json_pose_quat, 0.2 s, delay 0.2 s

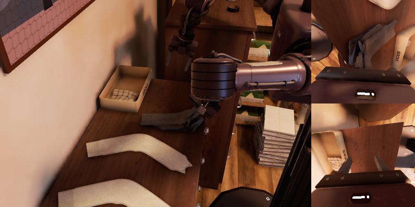R 477 -157 142, 21 0 -98, -98 0 -21, 70. L 385 62 51, 44 -22 -87, 81 -32 49, 4. Base. Camera 332 947 766, 17 -78 -60, -98 -21 0
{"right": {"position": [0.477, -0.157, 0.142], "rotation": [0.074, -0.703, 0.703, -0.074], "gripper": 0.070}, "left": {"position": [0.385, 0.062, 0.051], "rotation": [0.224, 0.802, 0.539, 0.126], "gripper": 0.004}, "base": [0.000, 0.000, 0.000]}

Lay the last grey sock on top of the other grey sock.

{"left": {"position": [0.368, 0.062, 0.041], "rotation": [0.218, 0.810, 0.525, 0.142], "gripper": 0.020}}
